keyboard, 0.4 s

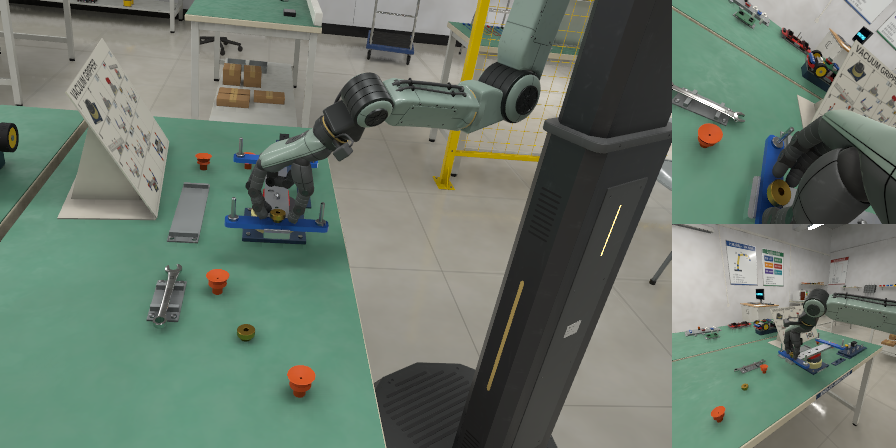R -46 514 959, -2 100 2, -97 -3 22, 34, tips 19 30 149, 31 83 150, 9 83 149, -13 48 79. Base. Camera 1432, 6 48 87, 99 -11 0

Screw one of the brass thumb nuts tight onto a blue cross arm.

> k1 q24
